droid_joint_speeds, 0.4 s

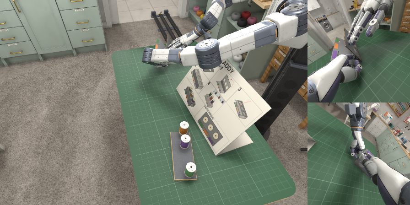R joints 62 9 -86 98 29 -78 68, 490 115 858, 0 0 -100, 92 38 0, 29, tips 56 104 74, 27 144 97, 5 151 105, -18 146 96, -40 122 85. L joints 69 35 -95 50 -45 65 110, 582 214 784, -30 -12 -94, -31 95 -2, 0, tips 33 -78 94, 29 -112 121, 5 -40 64, -10 -38 59, -22 -38 55. Torso joints 699. Base. Camera 291 1112 1593, 24 -60 -76, -93 -37 0

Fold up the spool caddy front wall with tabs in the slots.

[-0.08, 0.07, -0.04, 0.29, -0.11, -0.17, 0.14, 0.66, 0.000, 0.000, 0.000, 0.000, 0.000, 0.000, 0.000, 0.014, -0.021, 0.000, 0.000, 0.000, 0.000, 0.000, 0.000, 0.00, 0.00, 0.00, 0.00, 0.00, 0.00, 0.00, 1.00, 0.000, 0.000, 0.000, -0.001, 0.003, 0.001, 0.000, 0.000, 0.000, 0.000, 0.000, 0.000, 0.000, 0.000, 0.000, 0.000, 0.000, 0.000, 0.000]
